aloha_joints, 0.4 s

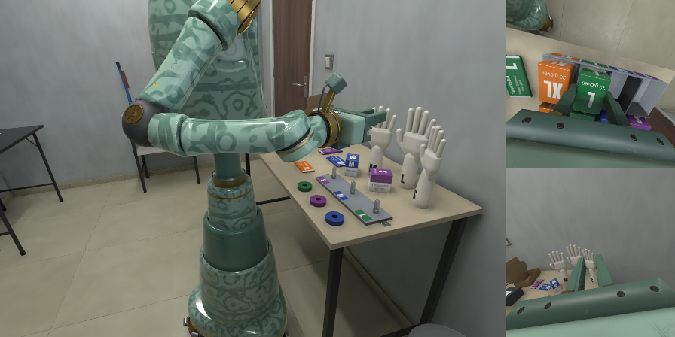R joints -46 18 44 123 142 -49 104, 286 -416 377, 94 33 1, 33 -94 1, 20. L joints 3 72 -42 57 111 -54 -9, 227 657 82, 1 0 -100, -9 100 0, 50. Torso joints 521. Base. Camera -46 -908 525, 14 89 -43, 98 -17 -5
[0.052, 1.249, -0.734, 0.987, 1.930, -0.946, -0.155, 0.45, -0.797, 0.310, 0.761, 2.149, 2.483, -0.849, 1.821, 0.18, 0.521, 0.000, 0.000, 0.000]

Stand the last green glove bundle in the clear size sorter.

[0.061, 1.229, -0.735, 0.966, 1.916, -0.942, -0.162, 0.44, -0.796, 0.310, 0.761, 2.149, 2.483, -0.850, 1.821, 0.18, 0.521, 0.000, 0.000, 0.000]
